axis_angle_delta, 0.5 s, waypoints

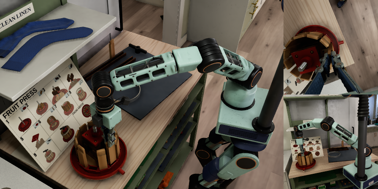R 483 417 179, 0 -1 -100, -91 41 0, 7. Base. Camera 155 1094 1108, 21 -70 -68, -96 -28 0

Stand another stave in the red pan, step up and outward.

position: 0.0 0.0 -0.5; rotation: 0.05 -0.99 -0.12 0.2; gripper: 0.0
base: 0.0 0.0 0.0
